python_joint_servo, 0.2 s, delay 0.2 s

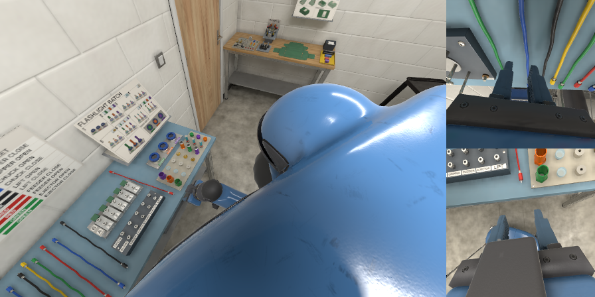R joints -25 -30 139 0 -74 1, 342 -92 1034, 52 24 -82, 42 -91 0, 45. L joints 44 37 40 -16 -100 143, 373 582 912, -47 -6 -88, 12 -99 1, 27. Torso joints 818. Base. Head -46 56. Camera 80 -51 1732, 39 -40 -83, -72 -69 0
right.servo_j([-0.443, -0.528, 2.426, -0.007, -1.288, 0.010])
right.gripper.move(0.045)
left.servo_j([0.763, 0.648, 0.699, -0.287, -1.748, 2.503])
left.gripper.move(0.027)
torso.move(0.818)
base.move(0.000, 0.000, 0.000)
head.move(-0.804, 0.976)

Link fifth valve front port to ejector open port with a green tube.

left.servo_j([0.908, 0.661, 0.692, -0.331, -1.901, 2.582])
